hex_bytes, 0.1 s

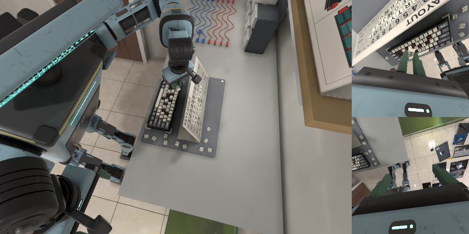R -188 434 17, 0 100 0, -24 0 -97, 110. L -5 597 471, -6 99 11, -83 1 -56, 15. Base. Camera 770, -1 88 47, 100 1 0

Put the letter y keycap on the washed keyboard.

80080080080080080000079E82F8E37C480A651EB0800800800
